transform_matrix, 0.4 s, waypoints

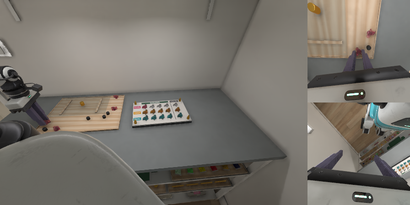R 292 -231 383, 0 0 -100, 0 100 0, 128. L 39 753 33, 0 0 -100, -53 -85 0, 23. Base. Head 43 39. Camera 133 58 485, 57 53 -63, 68 -73 0
right matrix: -1.000 0.001 0.001 0.292 0.001 1.000 0.000 -0.231 -0.001 0.000 -1.000 0.383; gripper: 0.128
left matrix: 0.849 -0.529 -0.002 0.039 -0.529 -0.849 -0.001 0.753 -0.002 0.002 -1.000 0.033; gripper: 0.023
base: 0.000 0.000 0.000
head: 0.750 0.681

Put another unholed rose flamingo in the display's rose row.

left matrix: 0.861 -0.508 -0.002 0.056 -0.508 -0.861 0.000 0.742 -0.001 0.001 -1.000 0.064; gripper: 0.000
